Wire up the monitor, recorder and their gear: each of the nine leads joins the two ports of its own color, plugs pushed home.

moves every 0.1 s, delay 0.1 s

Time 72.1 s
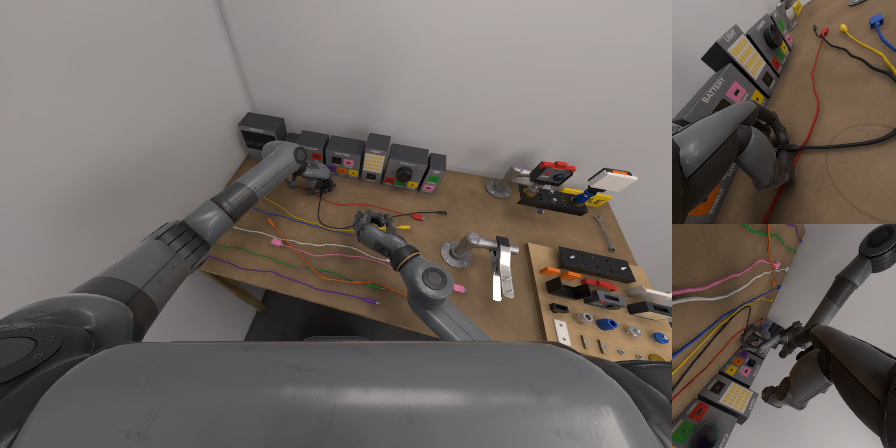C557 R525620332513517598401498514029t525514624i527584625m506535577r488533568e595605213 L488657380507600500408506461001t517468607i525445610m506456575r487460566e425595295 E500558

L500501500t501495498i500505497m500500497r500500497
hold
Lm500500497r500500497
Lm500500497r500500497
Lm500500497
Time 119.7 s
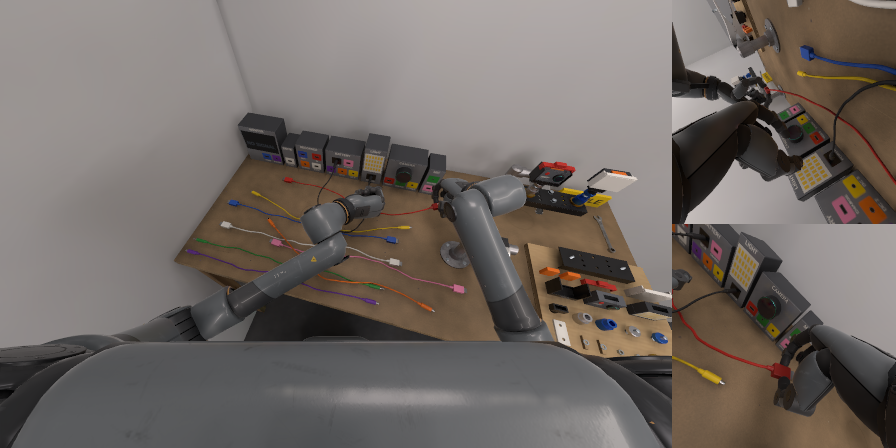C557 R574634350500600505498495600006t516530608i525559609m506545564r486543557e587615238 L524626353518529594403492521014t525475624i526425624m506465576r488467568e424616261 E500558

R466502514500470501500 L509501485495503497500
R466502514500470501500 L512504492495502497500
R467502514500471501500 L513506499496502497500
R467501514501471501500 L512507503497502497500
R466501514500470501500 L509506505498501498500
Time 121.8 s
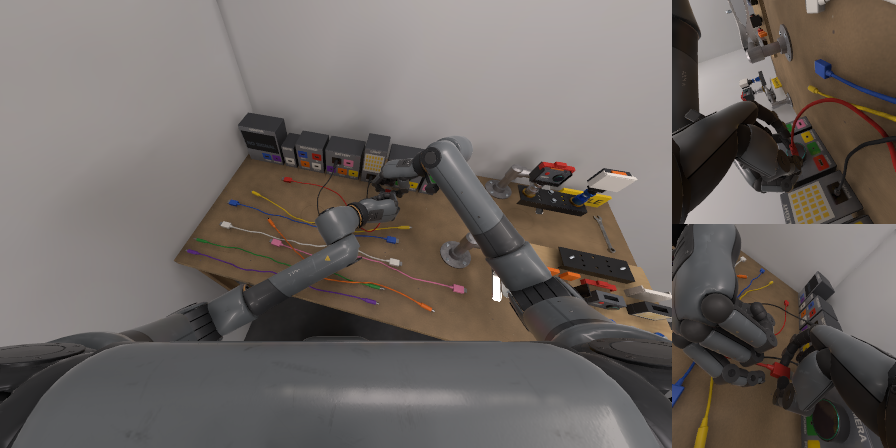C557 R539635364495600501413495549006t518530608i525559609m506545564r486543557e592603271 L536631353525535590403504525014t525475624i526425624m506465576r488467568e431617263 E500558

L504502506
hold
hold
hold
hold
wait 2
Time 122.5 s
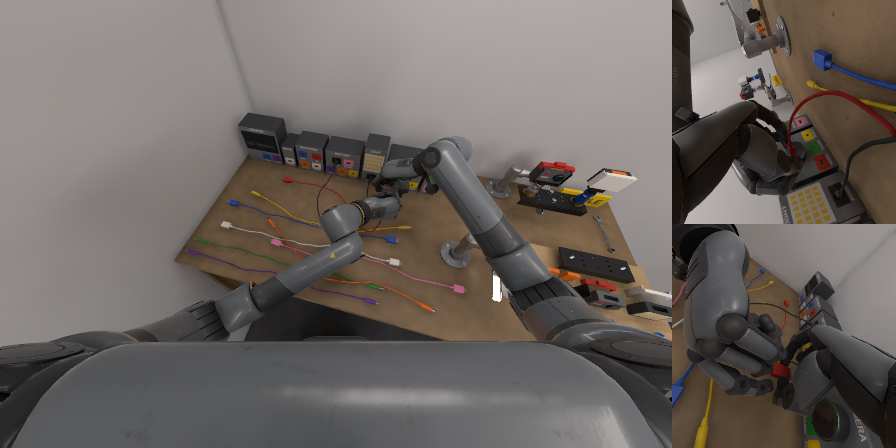C557 R539636364495600501413495549006t518530608i525559609m506545564r486543557e592603271 L538631355525534591403504525014t525475624i526425624m506465576r488467568e434617264 E500558

Lt499490500i499508501
Lt500479498i499515497
Lt500481497i498516496
Li499516495
Lt501485495i499515494
Lt501483494i499515494
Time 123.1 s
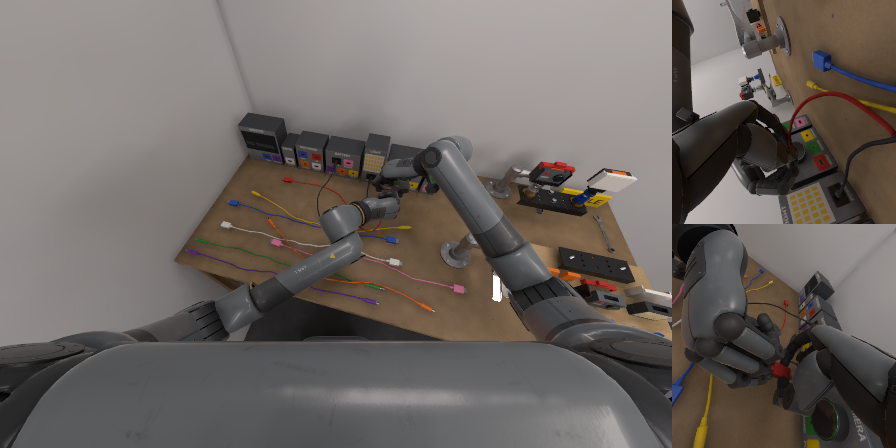C557 R539635364495600501413495549006t517530608i525559609m506545564r486543557e592603271 L538632355525534591403504525000t525460623i525439622m506465576r488467568e434617264 E500558

Lt502479491
Lt502477489
Lt502476488
Lt502476487
hold
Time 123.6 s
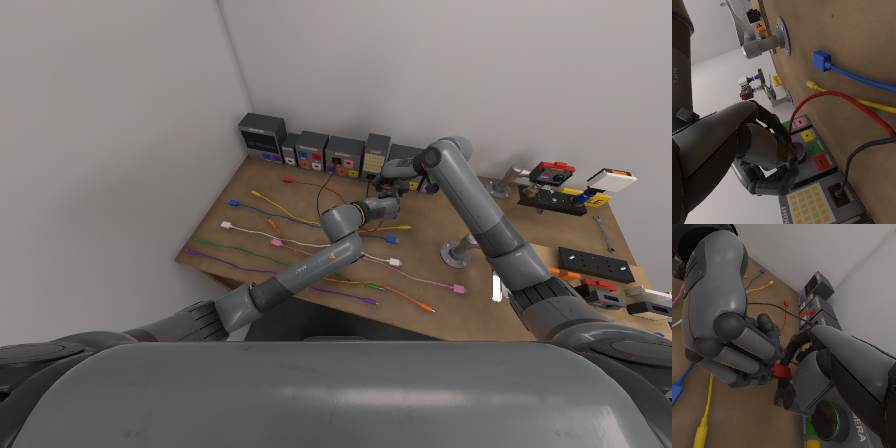C557 R539635364495600501413495549006t516530608i525559609m506545564r486543557e592603271 L537632355525534591403504525000t525456622i525438623m506465576r488467568e434617264 E500558

hold
hold
Lt500501500
L500500501
hold
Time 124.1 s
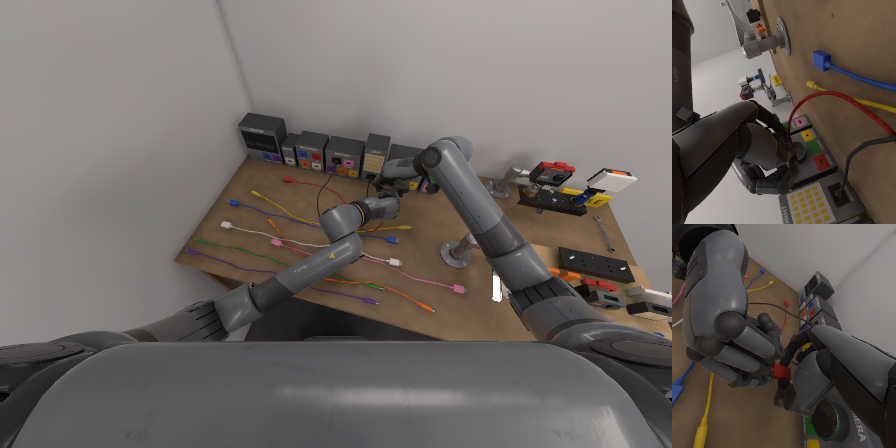C557 R539635364495600501413495549006t516529608i525559609m506545564r486543557e592603271 L537632355525534591403504525000t525455621i525437623m506465576r488467568e434617264 E500558

R500500499 Lt500495499
Lt500489497
Rt502509497i499491495 Lt500484495
Rt501503499i500497498
R500499499t500499500i500501500 L499499501
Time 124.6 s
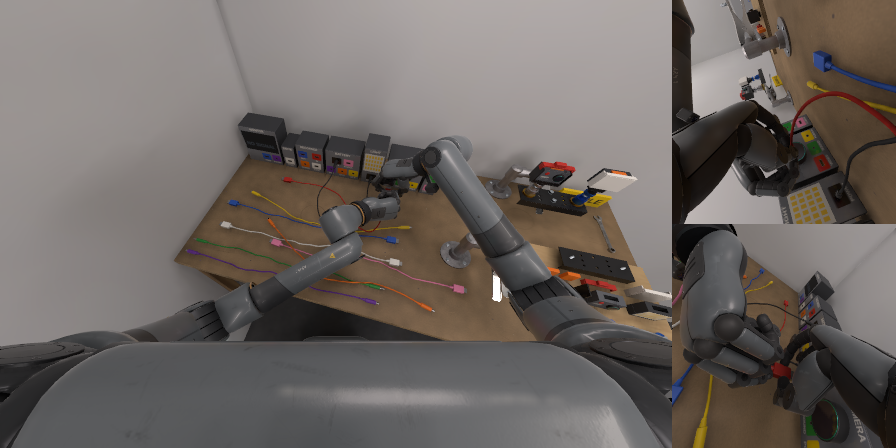C557 R539635364495600501413495549006t517530608i525559609m506545564r486543557e592603271 L538632355525534591403505525000t525460623i525440622m506465576r488467568e434617264 E500558

Rt500498500i500501500 L500498501
R500499499t500498500i500502500 L500498501
R500499499t500497500i500502500
R500497500t501495500i501507500m500500502r500499501 L500499500
R501492502t500490501i501512499m500499505r500499505
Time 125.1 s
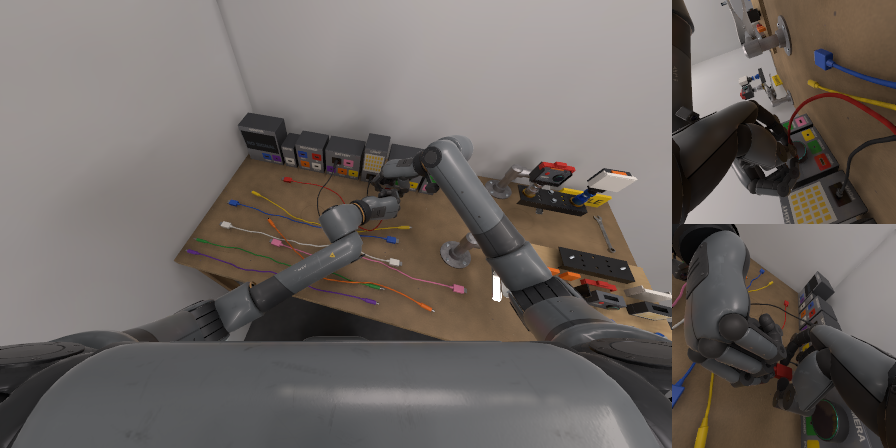C557 R539635364495600501413495549010t517527608i525562610m506545564r486543557e592603271 L537631355525534591403504525000t525457623i525441622m506465576r488467568e434617264 E500558

R504486504t500491500i501512499m500500506r500497507
R517479504t500495500i501507500m500500506r500498507
R529476503m500500506r500499505
R533480501
R530486500 L500500501
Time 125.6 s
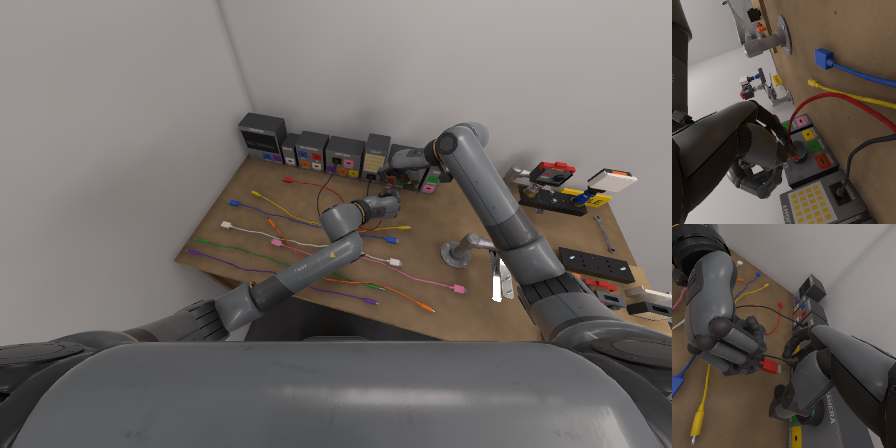C557 R546626365495600501413495549026t517518608i527575609m506544572r487540565e596600272 L538631355525534591403504525000t525458623i525441622m506465576r488467568e434617264 E500558

R519492500m500500501r500500501 L501504506
R508497500500500500500 L503509514499501500500
L506517525497501501500
R500501500 L508523533496501501500
R500502500 L508523533497501501500
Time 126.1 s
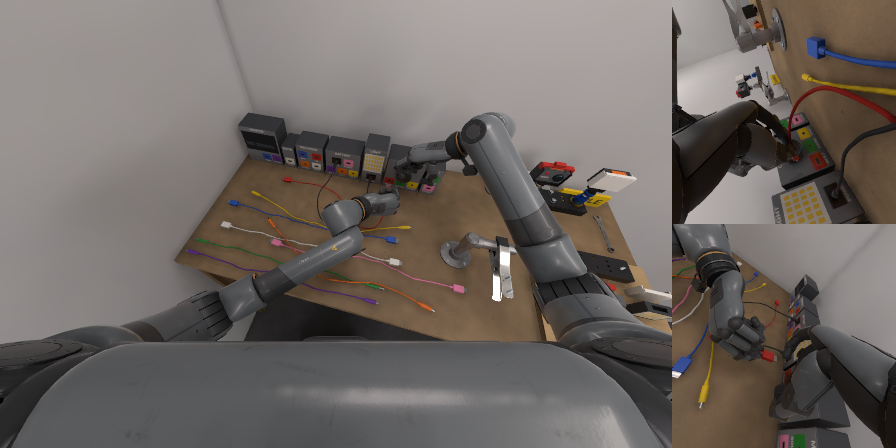C557 R555622365494600502413494549025t517518608i527575610m506544574r487540567e599598271 L539635362526535590403504526000t525457623i525441622m506465576r488467568e436615270 E500558

L507519527498501501500
L504512516
L501506507
R499500499
hold
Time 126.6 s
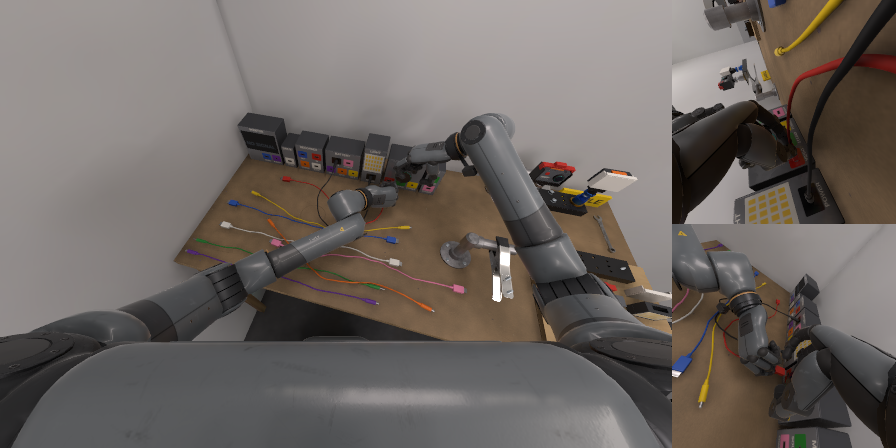C557 R555623365494600502413494549025t517518608i527575610m506544574r487540567e599598271 L542644373526539588404504527000t525457623i525441622m506465576r488467568e441610280 E500558

L500500500
hold
hold
R500500500
hold
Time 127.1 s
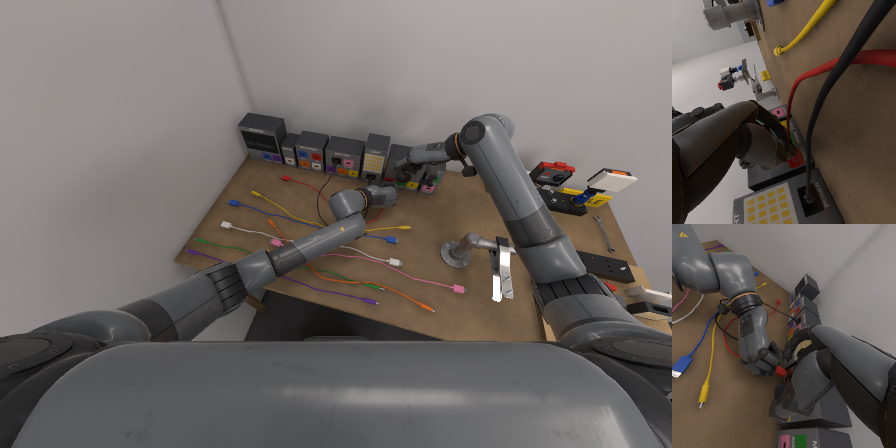C557 R555623365494600502413494549025t517518608i527575610m506544574r487540567e599598271 L542644373526539588404504527000t525457623i525441622m506465576r488467568e442610281 E500558

hold
hold
hold
L501501500502501500500
L501501500505503500500
L501501500506503500500
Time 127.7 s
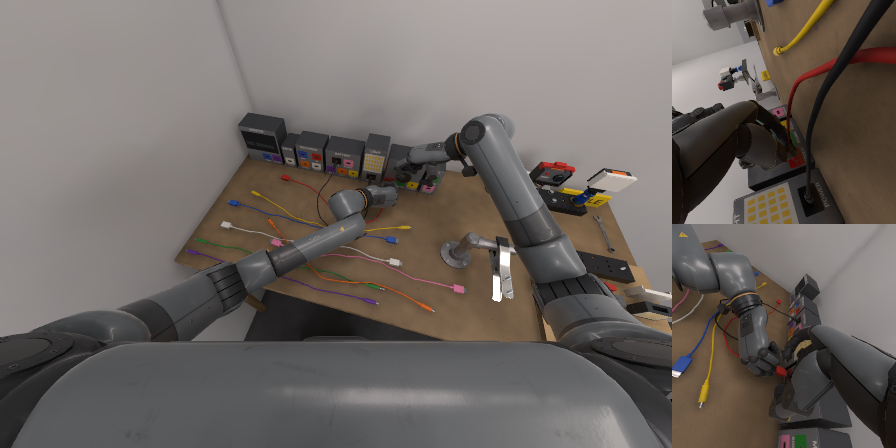C557 R555623365494600502413494549025t517518608i527575610m506544574r487540567e599598271 L543645373527538589404504528000t525457623i525441622m506465576r488467568e442610281 E500558

L500501500505503500500
L501501502
L501501504501500499500
L502500504
L501499504500500500500
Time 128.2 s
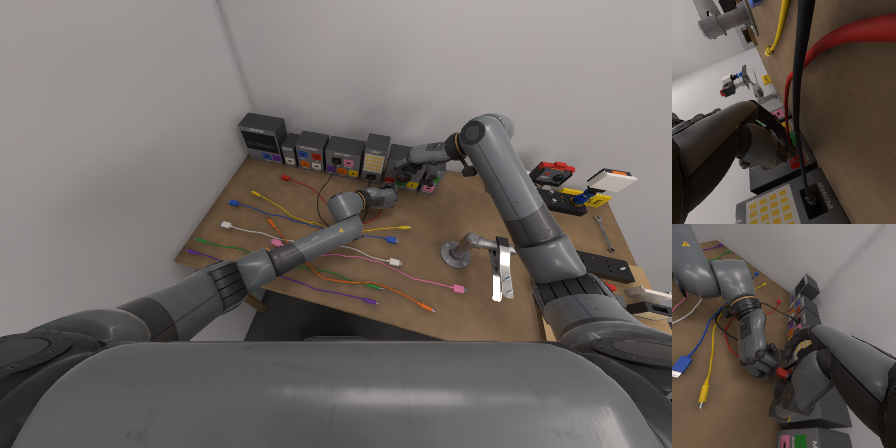C557 R555623365495600502413494549025t517518608i527575610m506544574r487540567e599598271 L543645374531531590405502532000t525457623i525441622m506465576r488467568e442609281 E500558

L501499504
L500501500
L500501500
hold
hold
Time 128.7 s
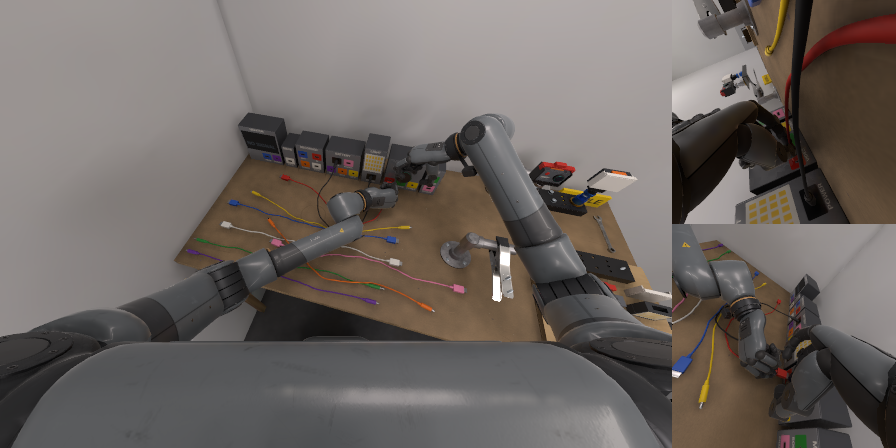C557 R555623365494600502413494549025t517518608i527575610m506544574r487540567e599598271 L544645374531531590405502532000t525458623i525441622m506465576r488467568e442609281 E500558

hold
hold
L500499502
L501499503500498500500
L502499505500497500500
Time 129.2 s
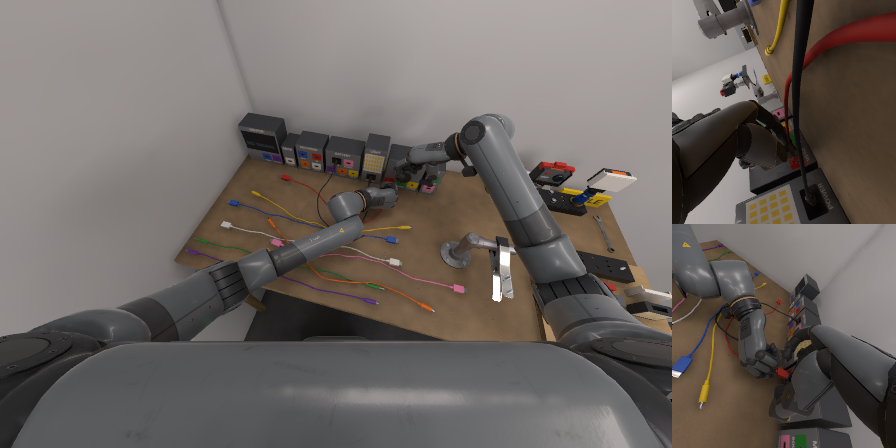C557 R555623365495600502413494549025t517518608i527575610m506544574r487540567e599598271 L543645374531531590405502532000t525458623i525441622m506465576r488467568e442609282 E500558

L502500507500497500500
L502500508500497500500
L501500511t501495497
L501500513t501493495
L502501513t502490494
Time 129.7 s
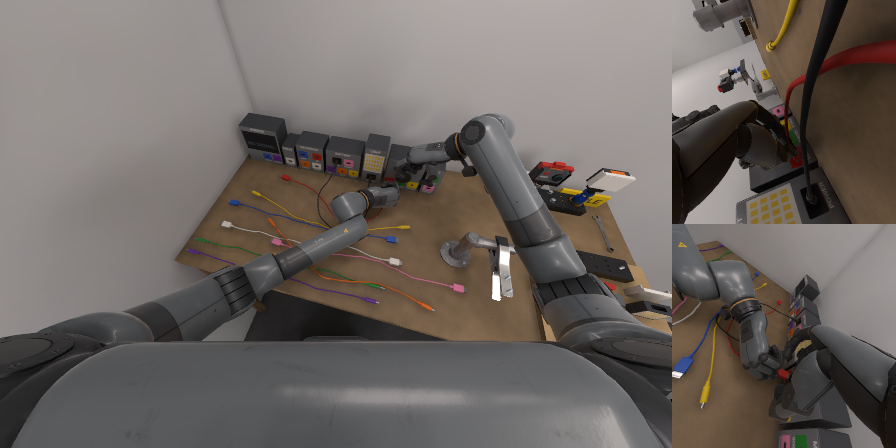C557 R555623365495600502413494549025t517518608i527575610m506544574r487540567e599598272 L544644376527532591404502527000t525458623i525441621m506465576r488467568e446610281 E500558

L501502514t501486492
Lt502481492
Lt501481492
L500503509
L500502505
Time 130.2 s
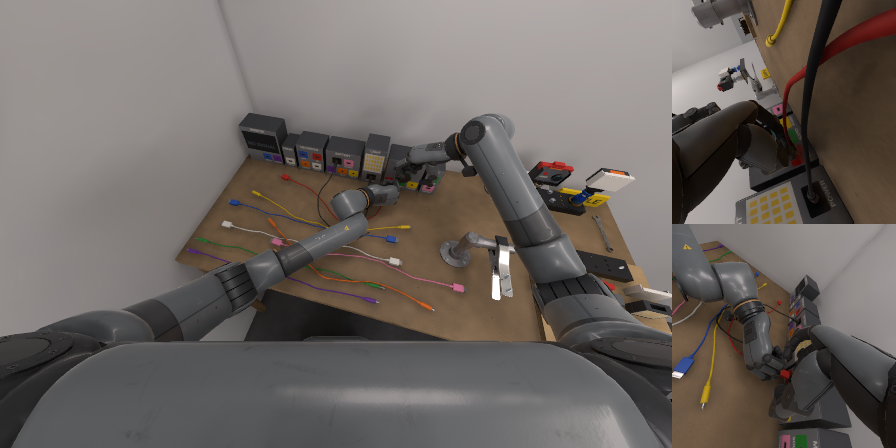C557 R555623365495600502413494549025t517518608i527575610m506544574r487540567e599598272 L545644378527532591404502527000t525460622i524443620m506465576r488467568e447610282 E500558

L499502502
L498502500
L499501499t502482492
L499501499
hold
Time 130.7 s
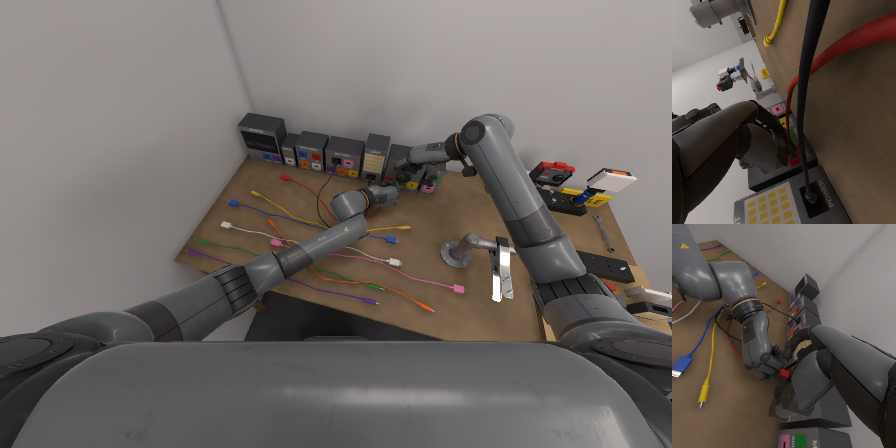C557 R555623365494600502413494549025t517518608i527575610m506544574r487540567e599598271 L544644376526531591404502527000t525459622i525443620m506465576r488467568e446610279 E500558

hold
Lt500515500i500493499
Lt502517500
Lt503518499i501493499
Lt500513500i501489501
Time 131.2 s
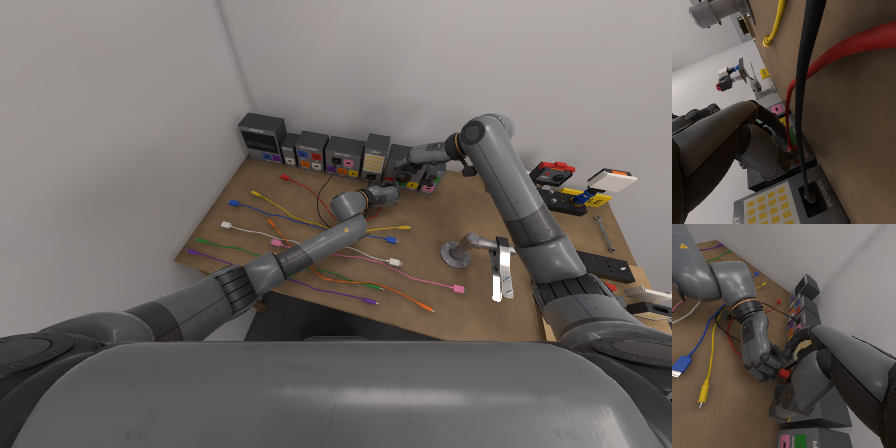C557 R555623365494600502413494549025t517518608i527575610m506544574r487540567e599598271 L544645376526532591404502527002t526471622i525437619m506465576r488467568e446610279 E500558

Lt498503501i501487503
Lt498499503i501493503
Li500499502
Li500501502
Li500499502
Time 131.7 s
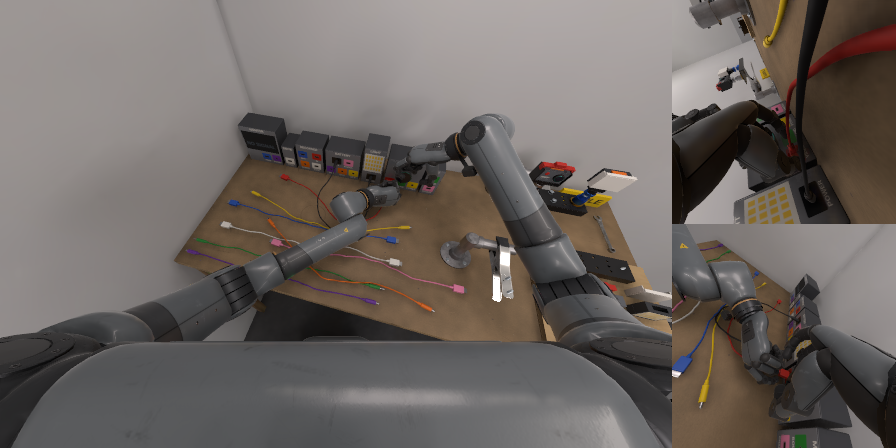C557 R555623365494600502413494549025t517518608i527575610m506544574r487540567e599598271 L544645376526532591404502527013t525476624i526427623m506465576r488467568e446610279 E500558

hold
hold
Rt509513500i500497502m500496499r500497499
hold
Rt507514499i500497501m500496499r500497499
Rt503510499i500496502m500496499r500497499
